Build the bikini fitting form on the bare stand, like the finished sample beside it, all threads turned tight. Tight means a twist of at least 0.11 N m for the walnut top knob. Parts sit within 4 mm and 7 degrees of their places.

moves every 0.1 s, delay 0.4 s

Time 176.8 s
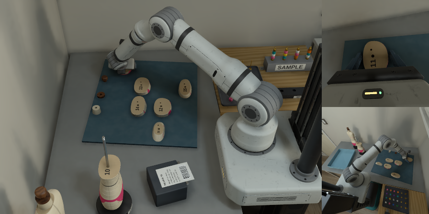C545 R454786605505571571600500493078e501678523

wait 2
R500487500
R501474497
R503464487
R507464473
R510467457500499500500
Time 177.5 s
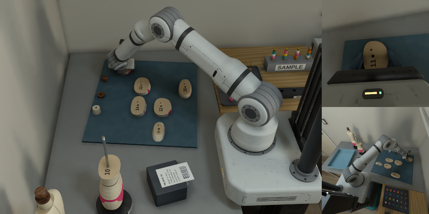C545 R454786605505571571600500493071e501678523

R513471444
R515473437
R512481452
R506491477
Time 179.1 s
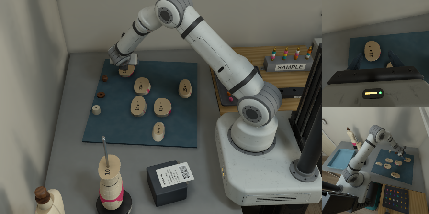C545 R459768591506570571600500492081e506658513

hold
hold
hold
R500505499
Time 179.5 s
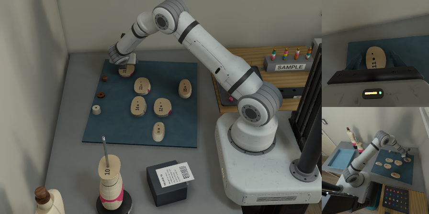C545 R456776601505571570600500493084e504668520

R500512499
R500516500500500499500
R500516500
R500513500
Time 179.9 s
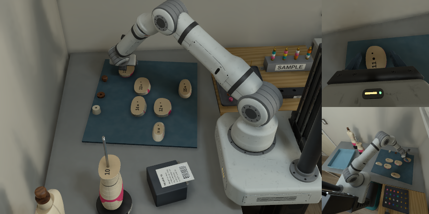C545 R456777601505571570600500493084e504669520

R500511500
R500506500
hold
hold
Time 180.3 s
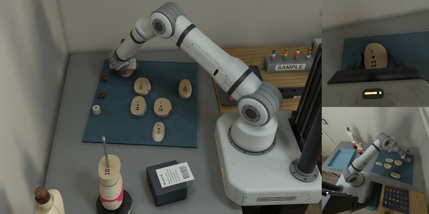C545 R456784601505571570600500493084e502673521

R500500500500500500476
R500500500
hold
hold
hold
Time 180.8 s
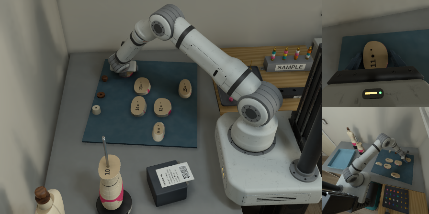C545 R456786601505571570600500493084e502675521

hold
hold
hold
R500488500
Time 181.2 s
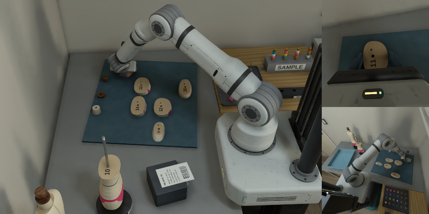C545 R456786601505571570600500493071e501675521

R501475497
R503464488
R506463476500501500500
R509466459
R512469446
R513471439
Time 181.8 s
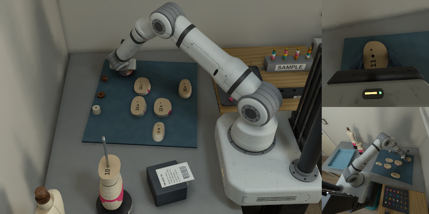C545 R456781600505571570600500493071e503671520

R514472438500501500500
R514472438
R513472437
R513472437
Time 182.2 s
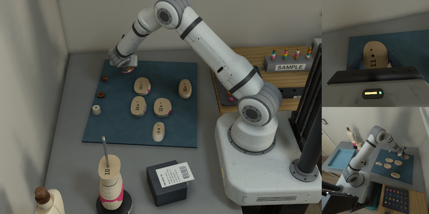C545 R460768585505571571600500493071e507656510

R512473437
R512473437
R512473437500500499500
R512473437
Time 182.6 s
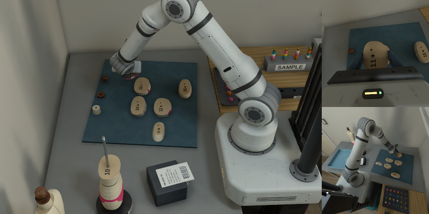C545 R465756560505570571600500492071e512641494

R511473437500499500500
R510473437
R510473437
R510473436499499499500
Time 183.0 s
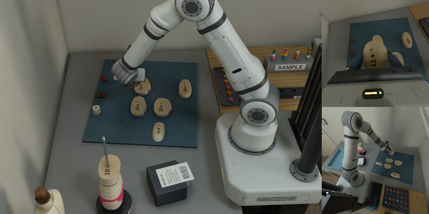C545 R470745534505570571600500492071e521630478

R510473436
R510473436
R509474436500499500500
R509474436
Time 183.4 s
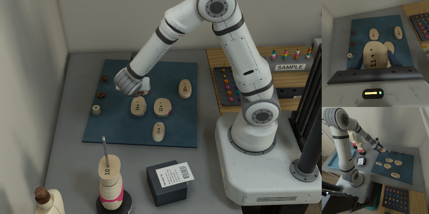C545 R475734509504570571600501494071e533623466

R509474436500499500500
R508474435
R508474435500499499500
R508474435500498499500
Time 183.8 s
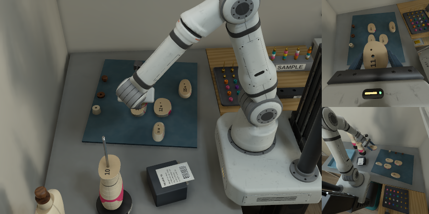C545 R479723483503570571600500495071e543619457

R508474435
R508475436499498500500
R508476438
R507479445500499500500
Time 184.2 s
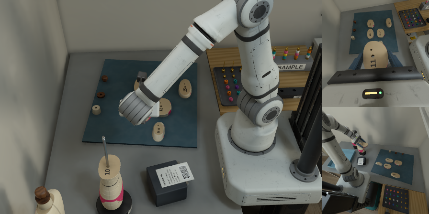C545 R483713457502570571600500497071e548618451

R505482454500499500500
R503487467
R502492479
R501496490
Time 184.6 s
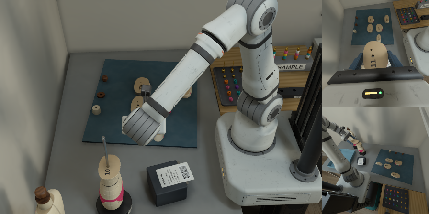C545 R486702431500571571600500500071e550619443

hold
hold
R500500500
R498500500
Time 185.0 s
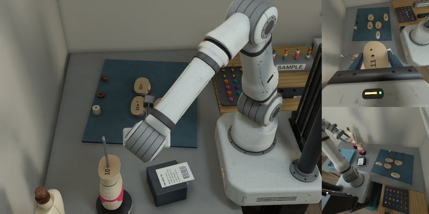C545 R488697417499571571600500501071e548621437

R490500502
R480499504499500501500
R469499506498500502500
R462499508497500503500
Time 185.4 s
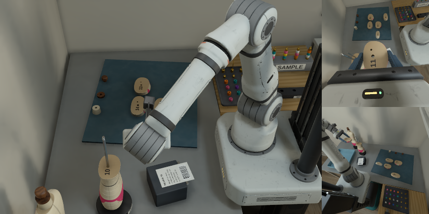C545 R488696416499571571600500501071e548621437

R459500509497499503500
R459500509497499503500
R464501507497500503500
R469502506498500503500
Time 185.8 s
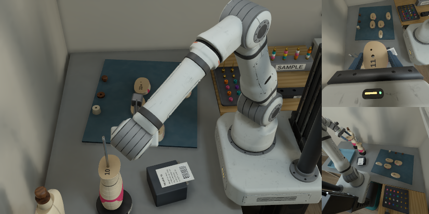C545 R479696417498572569600502501071e545623436

R480505504
R490507502
R498506500
R500502500
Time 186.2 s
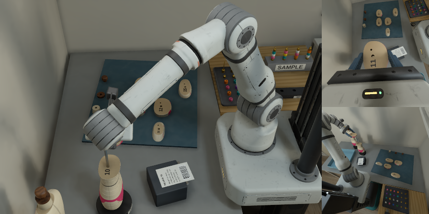C545 R463696421496575566600505500071e537626436

hold
hold
hold
R501501501
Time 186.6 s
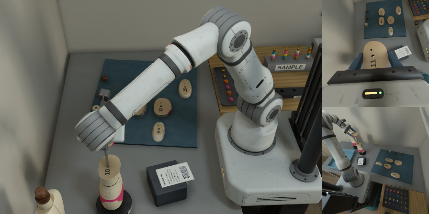C545 R459699421494575566600507501071e534627435

R501502502
R501506502
R501509501
R500511500
R501512500
R500514500503500496500
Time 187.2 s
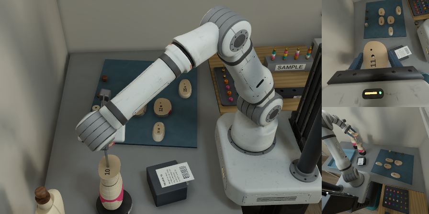C545 R459699422494575566600507501071e534627435

R500518500507500493500
R500523500506500494500
R500527500
R501533501
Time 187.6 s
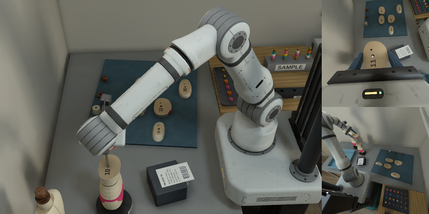C545 R459704422494575566600507501071e533628434

R501542500
R500547500
R501544500
R501528500
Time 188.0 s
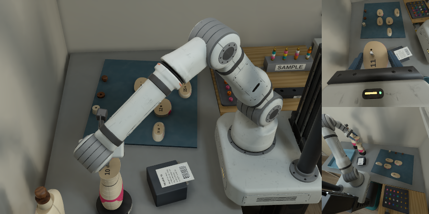C545 R459713422499571571600500501071e528632430

hold
hold
hold
R501500500
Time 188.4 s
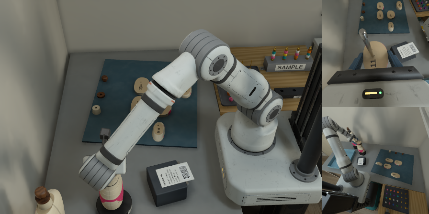C545 R459731422499571571600500501071e522638426

R501503500
R501505500
R501506500
R501506500
R500499500
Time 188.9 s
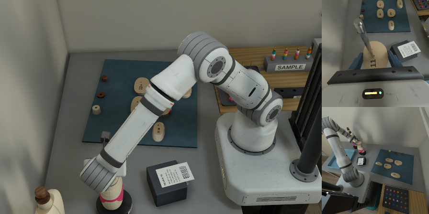C545 R459733422499571571600500501071e522639425

hold
hold
hold
hold
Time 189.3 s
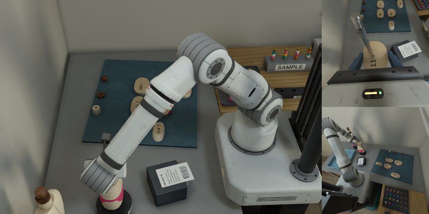C545 R459734422498570571600501502071e521639425

hold
R501499500500500500514
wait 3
R500499500
hold
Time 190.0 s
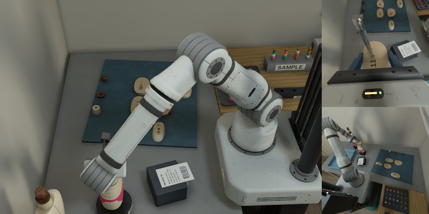C545 R459733422499571571600500501071e521639425

hold
hold
hold
hold
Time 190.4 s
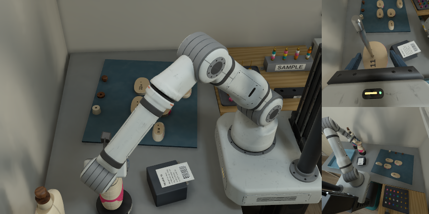C545 R459733422499571571600500501085e521639425

R500493490
R501485478500501500500
R507475465499503500500
R516469461498505500500
R531467471496510501500
R545470487495517502500
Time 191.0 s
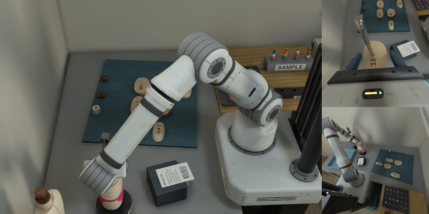C545 R459731419499571571600500501085e521639425

R555477509494525503500
R558485525494532503500
R552495539495537503500
R543504546497539502500
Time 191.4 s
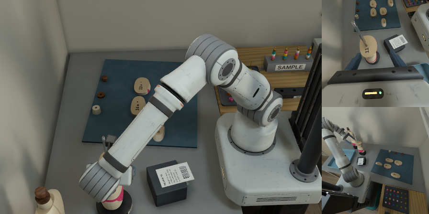C545 R468719406505574568600501491085e526638422

R534512550499540501500
R527516553501540501500
R522519555501540501500
R518521556501540500500
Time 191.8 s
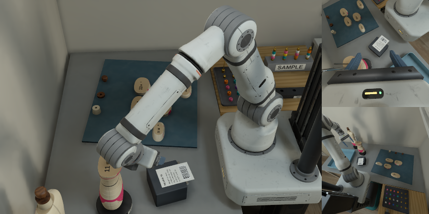C545 R489714417529579554586504449085e537627434

R514524556501539499500
R511525557502539499500
R508527557502538498500
R506528558501538498500
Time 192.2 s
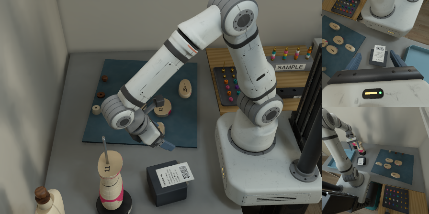C545 R500721438552580530545505411085e539622448

R503529558501538498500
R501529558501537498500
R500530558500536498500
R497531558500536498500
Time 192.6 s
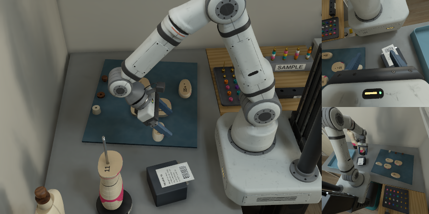C545 R504732462563578499491506401085e535622462

R495531559499536498500
R494531559499536498500
R493532559499535498500
R492532559498535498500
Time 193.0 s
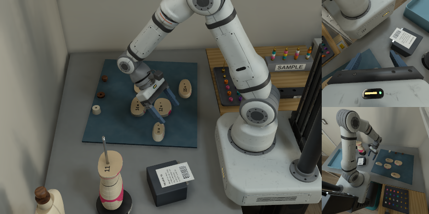C545 R505744485556576466442507419085e527627481

R492533558498534499500
R492533556498533499500
R493534546499527499500
R493533535499520500500
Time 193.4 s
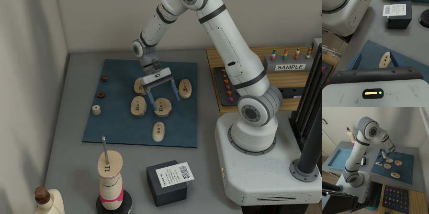C545 R502757509534573441410508458085e524637505

R495528520500511500500
R497520509500505500500
R499511502
hold
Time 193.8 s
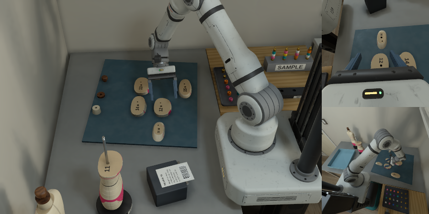C545 R499770530507570429400509499085e527651527

hold
hold
hold
R499509500500500500497
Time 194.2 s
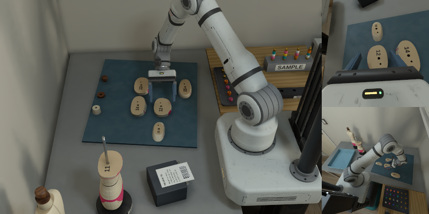C545 R498777534502570429401509507085e526659534

R498517500500500500497
R499521500
R499518500
R500510500
R500504500
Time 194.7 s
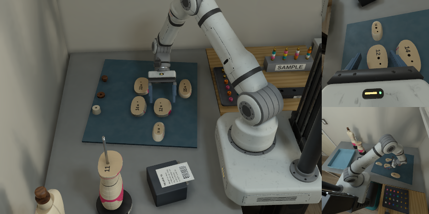C545 R498780533502570429401509506085e526660534

hold
R501500500501500501485
hold
R500499500500500500500
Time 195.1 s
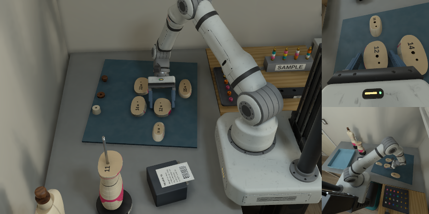C545 R498786534502570429401509506082e524665536

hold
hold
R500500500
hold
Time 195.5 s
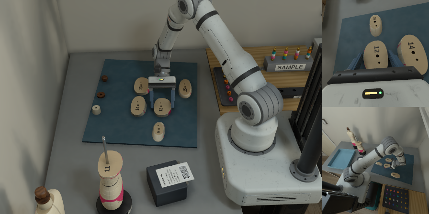C545 R498786534501571429401508507072e524664536

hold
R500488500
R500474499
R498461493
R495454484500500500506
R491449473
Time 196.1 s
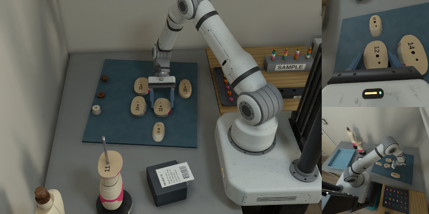C545 R498785534502570429401509506071e524665536

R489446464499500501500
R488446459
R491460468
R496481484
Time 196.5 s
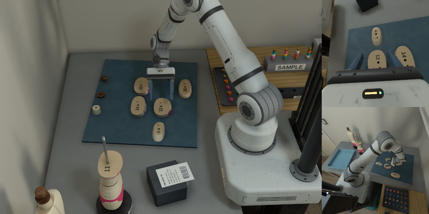C545 R496769529501571430401508507069e527654530

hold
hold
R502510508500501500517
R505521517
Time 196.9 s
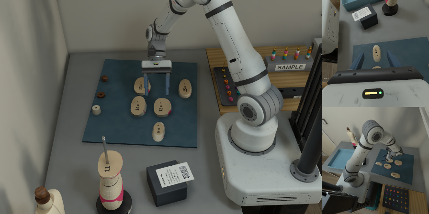C545 R492751515501571429401508507068e531638514

R509535530500502499500
R511543538
R512544536500499500500
R510540528500498500500
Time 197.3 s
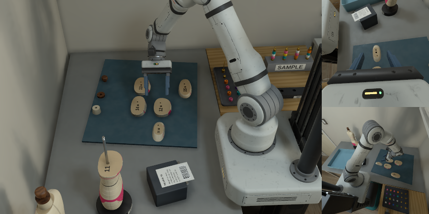C545 R493753517500571429401508507070e531638514

R505531515
R502522506501499500500
R500511502
R500504500
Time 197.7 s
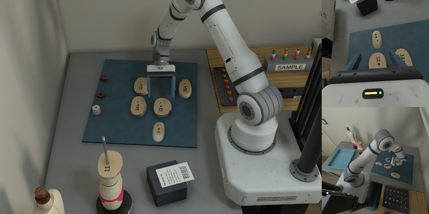C545 R497770531500570429401508508085e528651528

hold
hold
R500508500500500499497
R499517499500501499497
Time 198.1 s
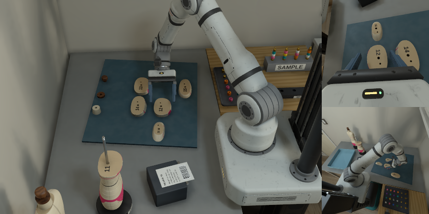C545 R498777534501570429401508506085e526659534

R499521499
R500517500
R501510500
hold
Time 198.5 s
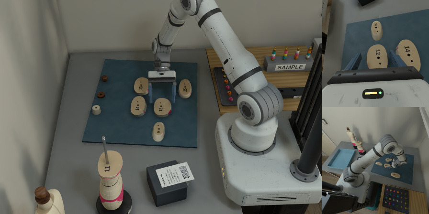C545 R498780534502570429401509506085e526660534

hold
R500500500500500500486
hold
hold
